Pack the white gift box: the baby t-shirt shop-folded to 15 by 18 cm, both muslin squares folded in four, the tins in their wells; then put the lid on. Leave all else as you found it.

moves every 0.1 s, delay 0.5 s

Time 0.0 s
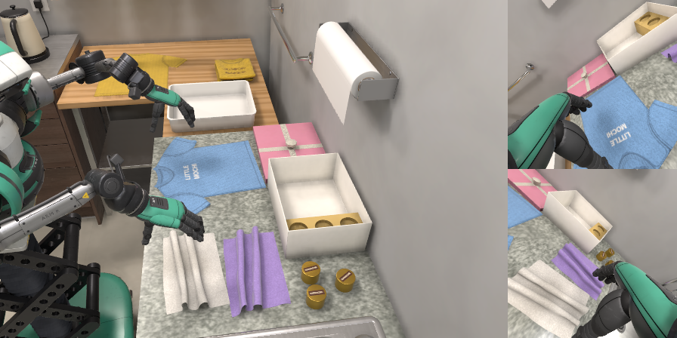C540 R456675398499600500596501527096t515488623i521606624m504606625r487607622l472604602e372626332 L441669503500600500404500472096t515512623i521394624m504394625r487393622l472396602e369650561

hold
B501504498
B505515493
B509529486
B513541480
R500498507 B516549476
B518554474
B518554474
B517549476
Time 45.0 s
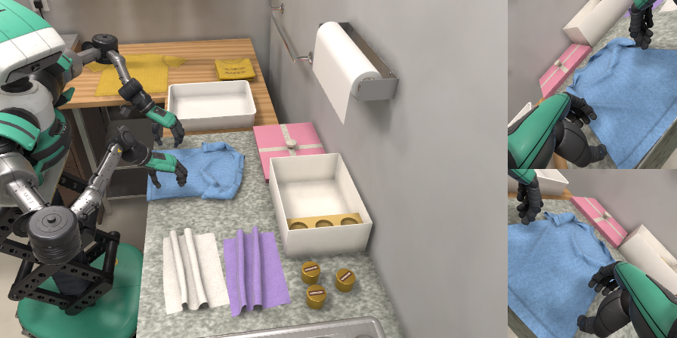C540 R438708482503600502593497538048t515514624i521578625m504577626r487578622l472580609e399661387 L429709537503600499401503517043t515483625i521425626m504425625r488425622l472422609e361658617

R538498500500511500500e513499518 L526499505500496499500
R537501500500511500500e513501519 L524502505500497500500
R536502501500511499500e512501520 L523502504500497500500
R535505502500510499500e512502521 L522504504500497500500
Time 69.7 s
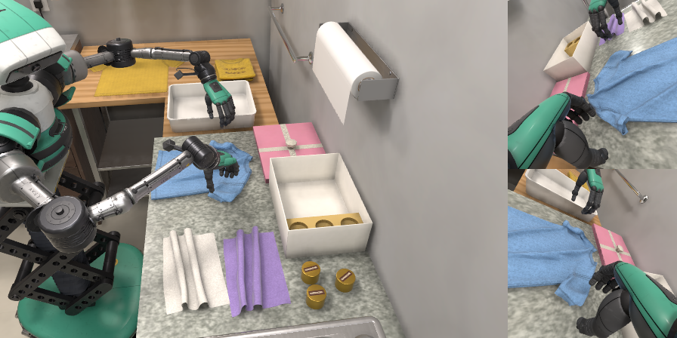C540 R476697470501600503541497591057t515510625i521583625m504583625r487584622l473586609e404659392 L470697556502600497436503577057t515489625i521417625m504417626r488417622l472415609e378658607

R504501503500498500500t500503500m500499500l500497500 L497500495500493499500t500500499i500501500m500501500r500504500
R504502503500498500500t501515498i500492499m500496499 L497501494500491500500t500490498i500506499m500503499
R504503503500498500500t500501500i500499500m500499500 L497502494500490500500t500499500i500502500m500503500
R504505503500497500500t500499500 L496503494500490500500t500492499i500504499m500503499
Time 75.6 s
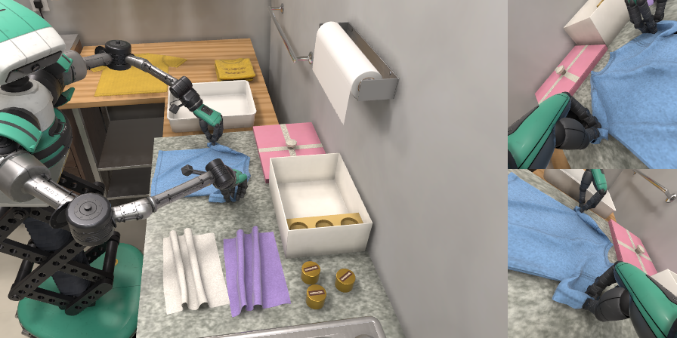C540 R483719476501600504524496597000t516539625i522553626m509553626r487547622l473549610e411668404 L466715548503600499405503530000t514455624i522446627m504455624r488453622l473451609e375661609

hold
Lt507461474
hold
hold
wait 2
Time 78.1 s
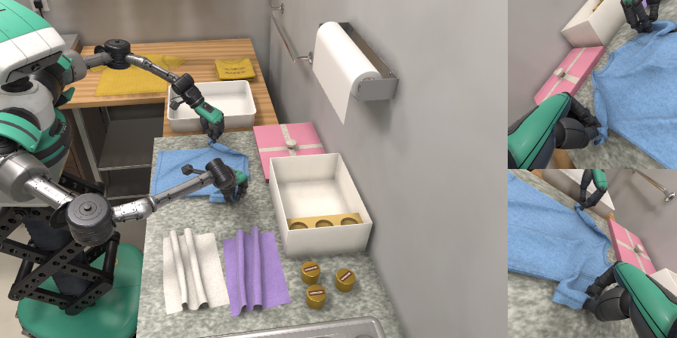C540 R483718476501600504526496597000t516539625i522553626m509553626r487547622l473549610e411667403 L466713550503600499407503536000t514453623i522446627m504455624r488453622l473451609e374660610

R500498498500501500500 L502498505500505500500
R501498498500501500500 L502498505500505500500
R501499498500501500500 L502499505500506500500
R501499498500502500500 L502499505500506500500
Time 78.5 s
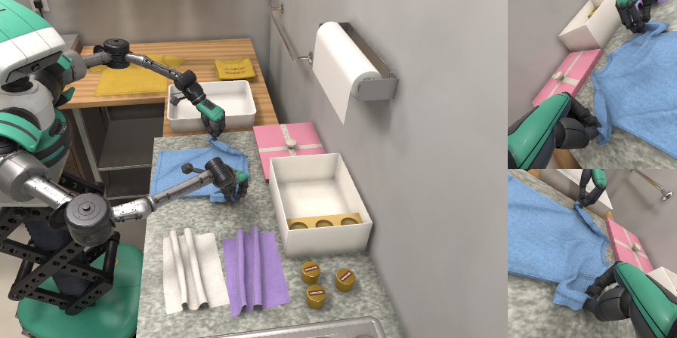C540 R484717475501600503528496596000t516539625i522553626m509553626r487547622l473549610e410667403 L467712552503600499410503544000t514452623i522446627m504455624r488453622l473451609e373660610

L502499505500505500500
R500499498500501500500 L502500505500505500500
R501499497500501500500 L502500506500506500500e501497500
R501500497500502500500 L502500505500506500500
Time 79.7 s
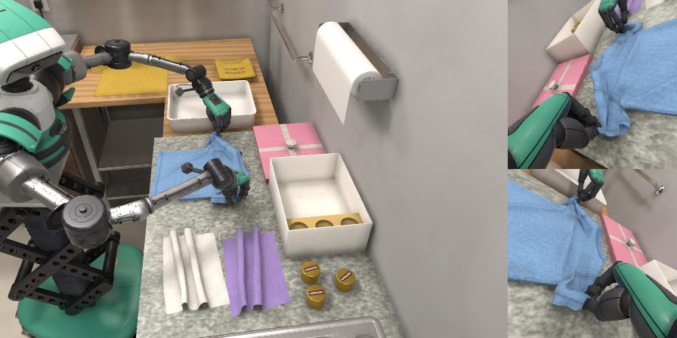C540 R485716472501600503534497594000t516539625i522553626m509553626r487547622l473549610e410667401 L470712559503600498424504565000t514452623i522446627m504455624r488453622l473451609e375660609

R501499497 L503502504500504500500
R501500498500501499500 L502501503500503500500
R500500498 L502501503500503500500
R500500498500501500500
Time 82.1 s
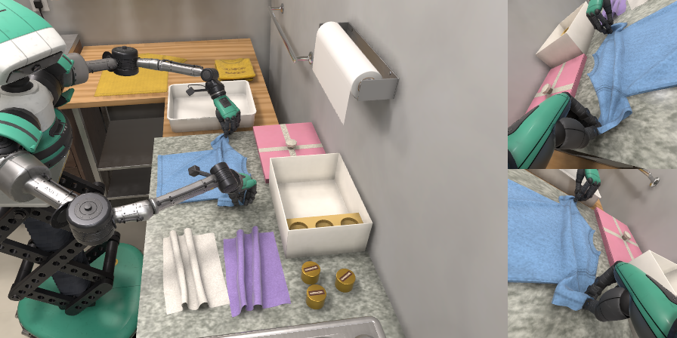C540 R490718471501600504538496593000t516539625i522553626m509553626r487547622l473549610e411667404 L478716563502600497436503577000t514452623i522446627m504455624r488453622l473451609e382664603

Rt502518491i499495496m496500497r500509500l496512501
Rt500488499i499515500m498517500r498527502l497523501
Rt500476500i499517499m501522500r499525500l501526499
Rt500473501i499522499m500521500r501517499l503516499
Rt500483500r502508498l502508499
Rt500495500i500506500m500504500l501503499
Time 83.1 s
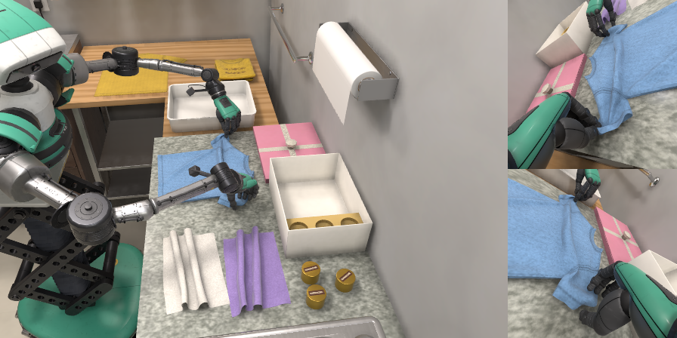C540 R490718471501600504538496593035t515521624i521570625m504573625r486573622l472576610e411668404 L478717563502600497436503577000t514452623i522446627m504455624r488453622l473451609e382664602

R500494500
R500488500
R499480500
R497475500
R495476501e500488495
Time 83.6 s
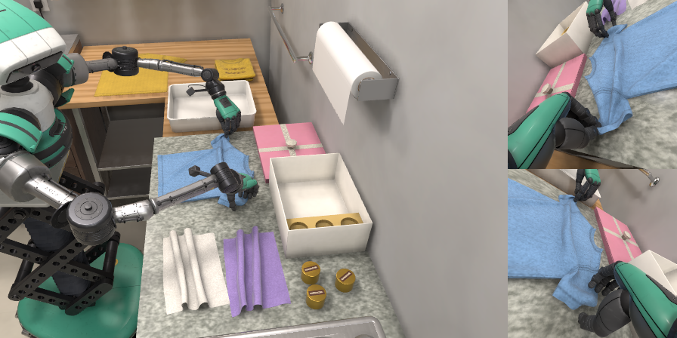C540 R490718471501600504538496593044t515517624i521577625m504577625r488577621l473578609e411668404 L478716563502600497436503577000t514452623i522446627m504455624r488453622l473451609e382664602

R491480502500499500500
R481484507500497500500
R472486513500496500500
R464488519500495501500
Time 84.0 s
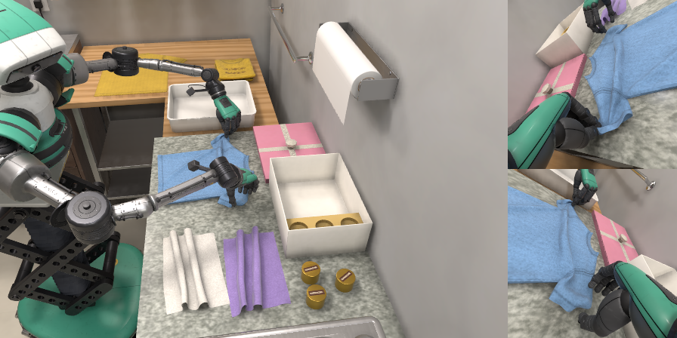C540 R490712471501600504538496593044t515517624i521577625m504576625r488577621l473578609e411666404 L478717563502600497436503577000t514452623i522446627m504455624r488453622l473451609e382664602

R459490522500494501500
R458493523500494500500
R459495524500494500500e496496494
R462498524500495501500e498496497
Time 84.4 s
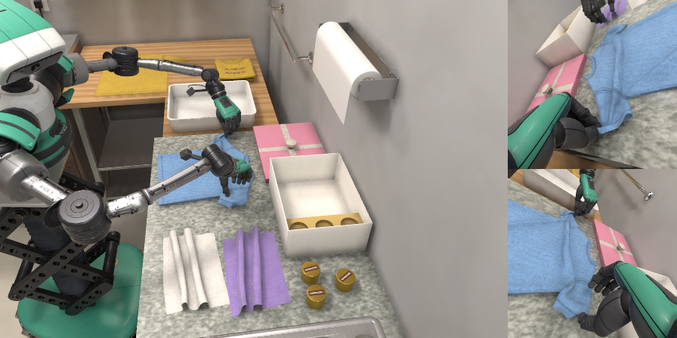C540 R484704473502600503535496594044t515517624i521577625m504576625r488577621l473578609e410662400 L478717563502600497436503577000t514452623i522446627m504455624r488453622l473451609e382664602

R465499524500495501500
R467500523500496501500
R469501524500496501500
R469502525501496500500
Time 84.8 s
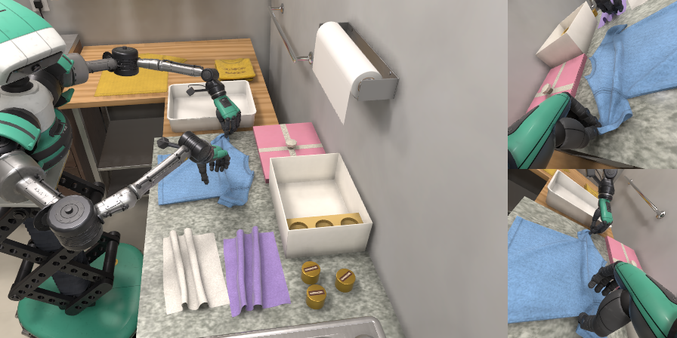C540 R467700483502600503527496596044t515517624i521577625m504576625r488577621l473578609e407661395 L478716563502600497436503577000t514452623i522446627m504455624r488453622l473451609e382664602

R469502526501496500500
R471503526500496500500
R473504525500497500500e508500512
R477505522500498500500e507500511
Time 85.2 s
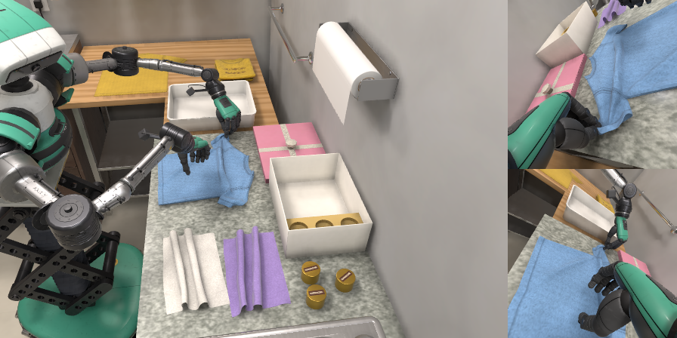C540 R452700493501600503521497598044t515517624i521577625m504576625r488577621l473578609e407660395 L478717563502600497436503577000t514452623i522446627m504455624r488453622l473451609e382664602

R481505518500498500500e506501511
R486504514
R491502509
R496501504
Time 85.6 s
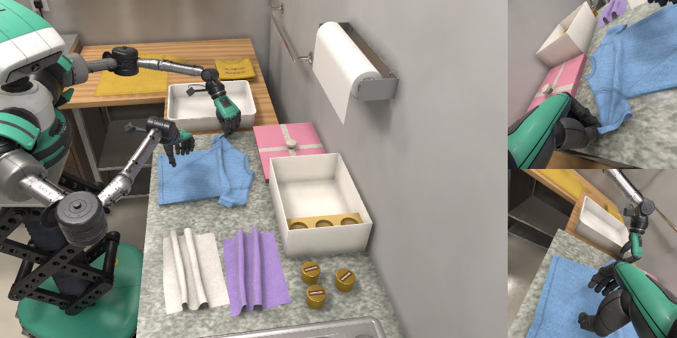C540 R439701504501600503515497599044t515517624i521577625m504576625r488577621l473578609e409662399 L478716563502600497436503577000t514452623i522446627m504455624r488453622l473451609e382664602

R499500501500499500500
hold
hold
R498501507500499500500t500502500i500497500m500497500r500498500l500496500
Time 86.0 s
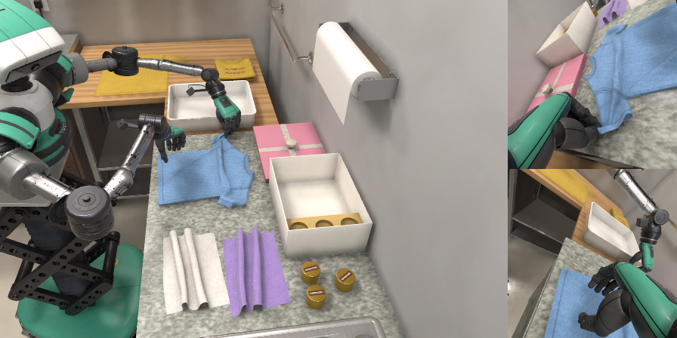C540 R432703511501600503513497599044t515517624i521577625m504576625r488577621l473578609e412662404 L478716563502600497436503577000t514452623i522446627m504455624r488453622l473451609e382664602

R496503515499497500500t500505500i500495500m500495500r500495500l500494500
R494507521498495500500i500495500
R494510524498494500500t499504500i500496500m500496500r500496500
R494513523499494500500t500503500m500499500r500497500
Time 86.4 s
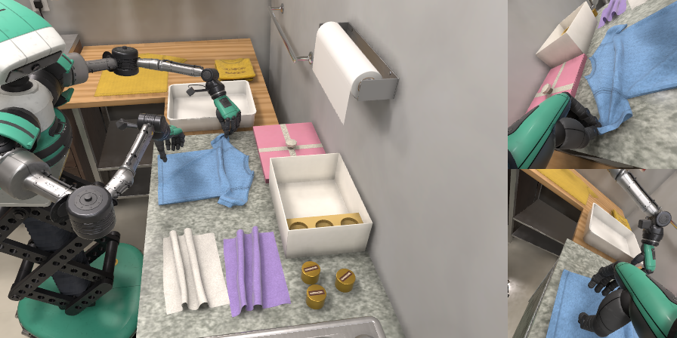C540 R431703512501600503512497599044t515517624i521577625m504576625r488577621l473578609e412662404 L478717563502600497436503577000t514452623i522446627m504455624r488453622l473451609e382664602

R494515520499494500500t501513497i500492498m500496499
R494518517500495500500t500501500i500499500m500499500
R495519514500495500500i500501500
R496517510500496500500
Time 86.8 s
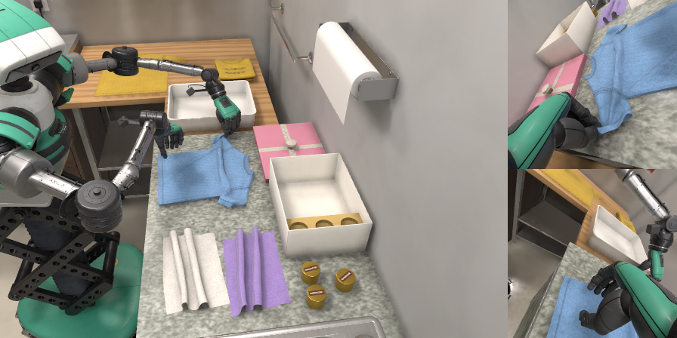C540 R429706519500600501507499600035t516522624i521572625m504572625r488573621l472573609e415663410 L478716563502600497436503577000t514452623i522446627m504455624r488453622l473451609e382664602

R498514506e501504505
R499508503
hold
hold
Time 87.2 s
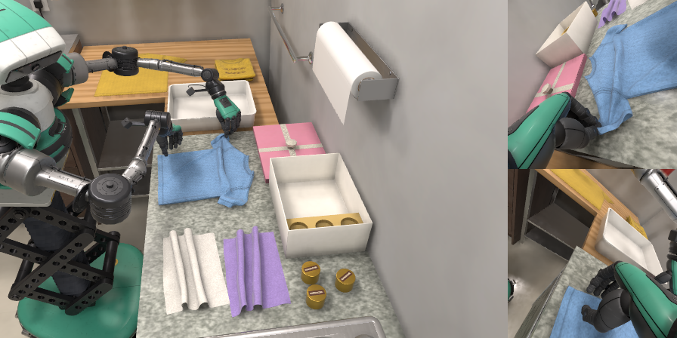C540 R427713527500600500498500600025t516528623i521567625m504569625r488570621l472573609e418667420 L478716563502600497436503577000t514452623i522446627m504455624r488453622l473451609e382664602

hold
R500503499
R500506499500499500500
R500505500
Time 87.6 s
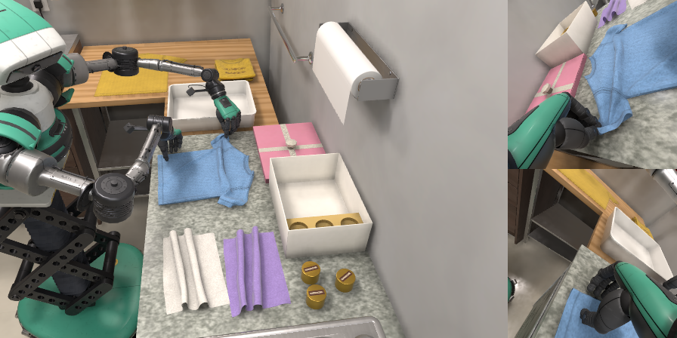C540 R426718530500600500495500600030t515524624i521570625m504569625r488570621l472573609e418669423 L478717563502600497436503577000t514452623i522446627m504455624r488453622l473451609e382664602

hold
hold
Rt500502500i500498500m500498500r500498500l500497500
Rt500504500i500496500m500496500r500496500l500495500
Rm500495500r500496500l500495500
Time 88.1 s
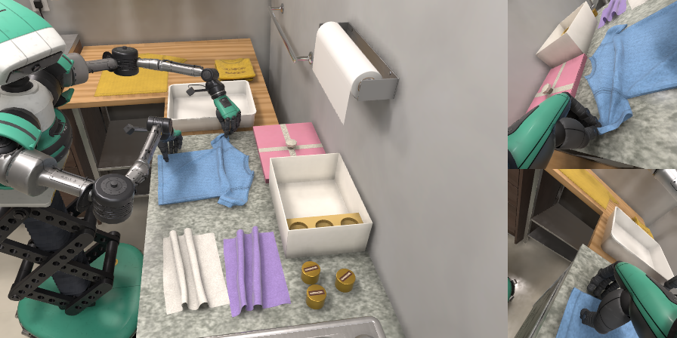C540 R426719530500600500495500600030t515524624i521570625m504569625r488570621l472573609e418670423 L478716563502600497436503577000t514452623i522446627m504455624r488453622l473451609e382664602

Rt500504500i500496500m500495500r500496500l500495500
Rt500504500i500496500m500495500r500496500l500496500
Rt500504500i500496500m500495500r500496500l500496500
Rt500504500i500496500m500495500r500496500l500496500
Rt500504500i500496500m500495500r500496500l500496500
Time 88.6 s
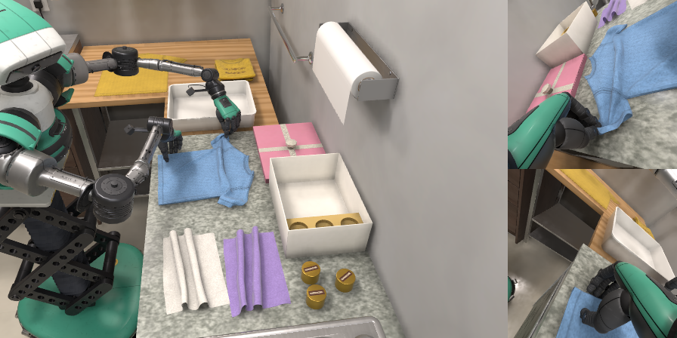C540 R426719530500600500495500600027t515525624i521567625m504567625r488567621l472569609e418670423 L478716563502600497436503577000t514452623i522446627m504455624r488453622l473451609e382664602

Rt500504500i500496500m500495500r500496500l500496500
Rt500504500i500495500m500495500r500496500l500496500
Rt500505500i500495500m500495500r500496500l500496500
Rt500505500i500495500m500495500r500496500l500496500
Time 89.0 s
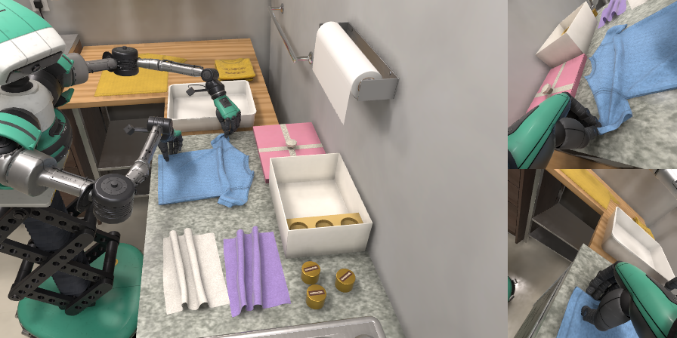C540 R426719530500600500495500600017t515529624i521562625m504561625r488563621l472564609e418670423 L478716563502600497436503577000t514452623i522446627m504455624r488453622l473451609e382664602

Rt500505500i500495500m500495500r500496500l500496500
Rt500505500i500494500m500495500r500496500l500496500
Rt500506499i500494499m500495499r500495500l501495500
Rt500507499i500494498r500495500l501495500
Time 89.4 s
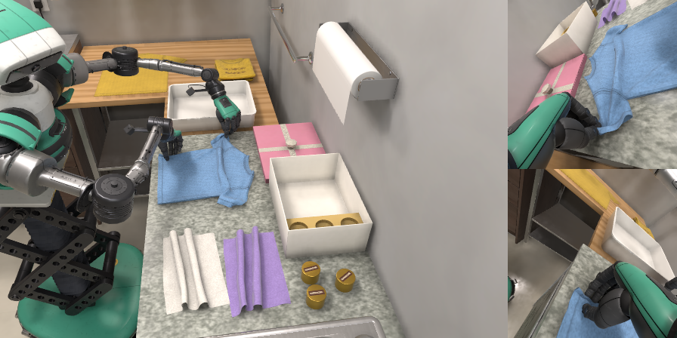C540 R426719530500600500495500600008t515533624i521557625m504555625r488558621l472559609e418670423 L478716563502600497436503577000t514452623i522446627m504455624r488453622l473451609e382664602

Rt502519494i499490496m501494497r500495500
Rt504535483i498482491m501489494
Rt507546472i497474486m501485491l500499500
hold
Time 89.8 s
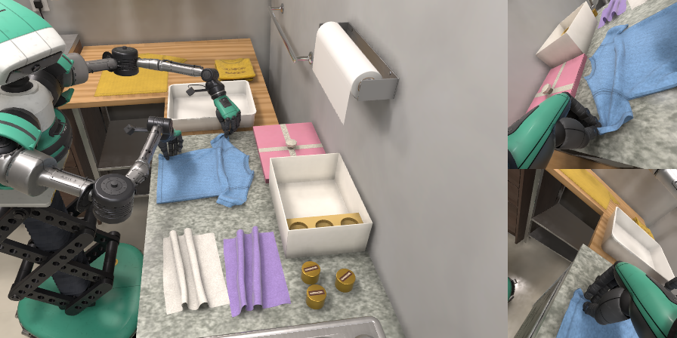C540 R426719530500600500495500600001t515536625i521552626m504551626r488553621l472554609e418670423 L478716563502600497436503577000t514452623i522446627m504455624r488453622l473451609e382664602

hold
hold
Rt507544473m501484491 L500498499
R499501499i496473486 L500497498
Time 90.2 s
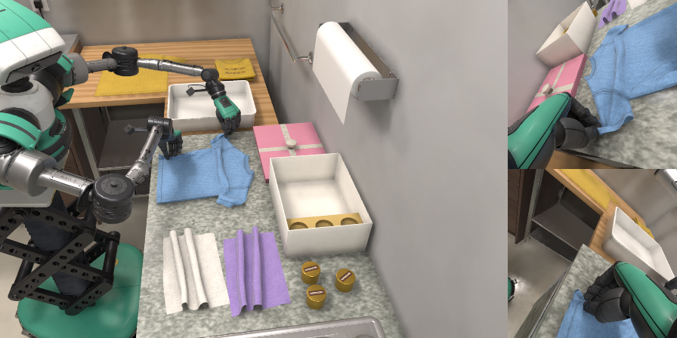C540 R426719530500600500495500600000t514538625i521551626m503550626r488548622l473550609e418670423 L478716563502600497436503577000t514452623i522446627m504455624r488453622l473451609e382664602

R499499498501500500500m501484491 L501495497
R500498498 L501493496
R500497497501500500500t508533478 L501490494501501500500
R499495497i496477487 L501488493
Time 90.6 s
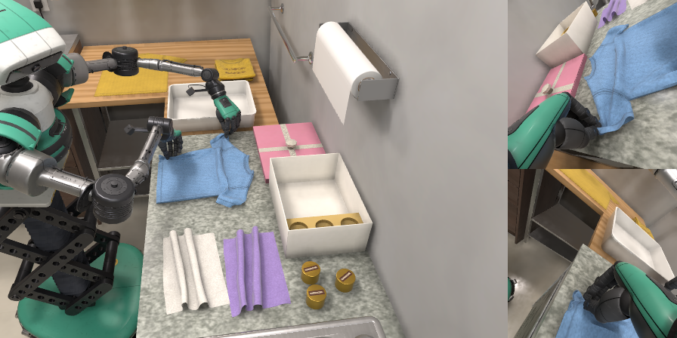C540 R426719530500600500495500600000t515539624i522551626m505550626r488547621l473549609e418670423 L478716563502600497436503577000t514452623i522446627m504455624r488453622l473451609e382664602

R499494496502501500500 L501487492
R499494496 L502487491
R499494495502500500500 L502486489500501501500
R500493495503499500500 L502485488501502501500
